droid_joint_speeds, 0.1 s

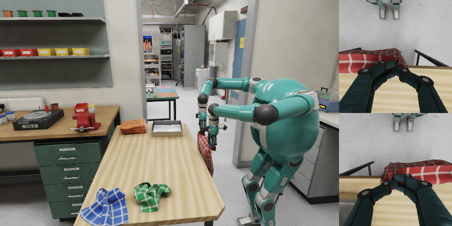R joints 90 51 -82 99 90 -79 -25, 464 -127 103, 0 0 -100, -3 100 0, 0, tips 0 -4 141, 12 5 144, -12 5 144. L joints 89 47 -80 97 -91 80 157, 461 101 100, -1 0 -100, 3 100 0, 0, tips 0 3 141, 12 -7 144, -12 -6 144. Torso joints 480. Base. Camera 828 1106 668, -10 -94 -32, -99 11 -2

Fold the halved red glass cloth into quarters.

[-0.01, -0.23, 0.02, -0.60, 0.03, -0.02, -0.39, 1.00, 0.000, 0.000, 0.000, 0.000, 0.000, 0.000, 0.000, 0.000, 0.000, -0.01, -0.20, 0.00, -0.57, 0.03, -0.01, -0.38, 1.00, 0.000, 0.000, 0.000, 0.000, 0.000, 0.000, 0.000, 0.000, 0.000, 0.000, 0.000, 0.000, 0.00]
